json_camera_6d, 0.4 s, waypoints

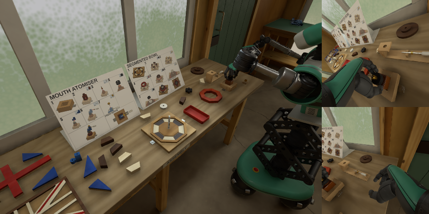R 640 -383 1533, -41 91 8, -79 -40 47, 16, tips 15 26 125, 15 69 126, 6 44 74, -10 40 66, -21 39 60. L 503 -218 1389, -1 78 63, 100 -1 3, 40, tips 16 -19 124, 23 -74 125, 6 -74 126, -10 -41 66, -22 -39 60. Base. Camera 789, 1 -78 -63
{"right": {"position": [0.640, -0.383, 1.533], "rotation": [-0.459, -0.128, -0.879, -0.789, -0.396, 0.470], "gripper": 0.016, "thumb": [0.015, 0.026, 0.125], "index": [0.015, 0.069, 0.126], "middle": [0.006, 0.044, 0.074], "ring": [-0.010, 0.040, 0.066], "little": [-0.021, 0.039, 0.060]}, "left": {"position": [0.503, -0.218, 1.389], "rotation": [-0.032, -0.631, 0.776, 0.999, -0.009, 0.034], "gripper": 0.040, "thumb": [0.016, -0.019, 0.124], "index": [0.023, -0.074, 0.125], "middle": [0.006, -0.074, 0.126], "ring": [-0.010, -0.041, 0.066], "little": [-0.022, -0.039, 0.060]}, "base": [0.000, 0.000, 0.000]}

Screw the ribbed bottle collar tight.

{"right": {"position": [0.640, -0.383, 1.533], "rotation": [-0.459, -0.128, -0.879, -0.789, -0.396, 0.470], "gripper": 0.015, "thumb": [0.015, 0.025, 0.125], "index": [0.015, 0.068, 0.126], "middle": [0.006, 0.043, 0.074], "ring": [-0.010, 0.040, 0.066], "little": [-0.021, 0.040, 0.060]}, "left": {"position": [0.503, -0.218, 1.389], "rotation": [0.151, -0.621, 0.769, 0.988, 0.106, -0.108], "gripper": 0.028, "thumb": [0.015, -0.024, 0.124], "index": [0.023, -0.070, 0.125], "middle": [0.006, -0.065, 0.126], "ring": [-0.010, -0.041, 0.065], "little": [-0.021, -0.039, 0.060]}, "base": [0.000, 0.000, 0.000]}
